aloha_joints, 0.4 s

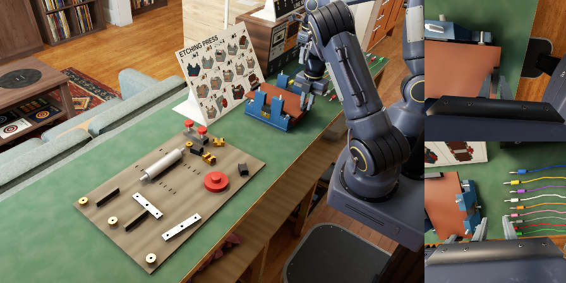R joints -13 26 -13 87 -16 68 6, 497 -241 177, 0 0 -100, 1 -100 0, 32. L joints -30 46 16 98 -33 55 -23, 381 -72 85, 1 0 -100, -100 -1 -1, 18. Torso joints 530. Base. Camera -19 971 773, 49 -60 -64, -77 -64 1
[-0.528, 0.807, 0.288, 1.715, -0.579, 0.968, -0.399, 0.16, -0.222, 0.461, -0.229, 1.519, -0.273, 1.187, 0.109, 0.29, 0.530, 0.000, 0.000, 0.000]

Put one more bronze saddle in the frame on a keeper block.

[-0.531, 0.775, 0.303, 1.698, -0.558, 1.017, -0.414, 0.16, -0.222, 0.461, -0.229, 1.519, -0.273, 1.187, 0.109, 0.29, 0.530, 0.000, 0.000, 0.000]
